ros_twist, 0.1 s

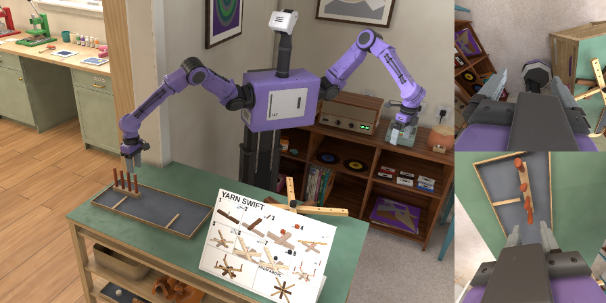R 167 -727 165, 0 0 -100, -72 69 0, 41. L 465 389 302, 0 0 -100, 34 -94 0, 94. Base. Camera 1639 -831 1075, -82 29 -50, 32 95 3

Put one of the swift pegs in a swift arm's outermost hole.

right_twist: {linear: {x: 0.000, y: -0.001, z: -0.099}, angular: {x: 0.00, y: 0.00, z: 0.00}}
right_gripper: {position: 0.032}
left_twist: {linear: {x: 0.000, y: 0.000, z: 0.000}, angular: {x: 0.00, y: 0.00, z: 0.00}}
left_gripper: {position: 0.094}
cmd_vel: {linear: {x: 0.000, y: 0.000}, angular: {z: 0.00}}
